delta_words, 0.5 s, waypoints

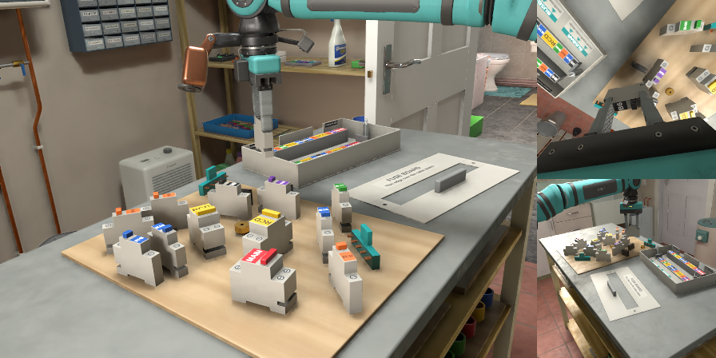R -22 214 872, 0 100 -1, 26 -1 -96, 42. Base. Camera 377, -2 35 94, 100 6 0

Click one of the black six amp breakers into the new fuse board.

R right 38 down 16 away 163 ccw 24 close 10
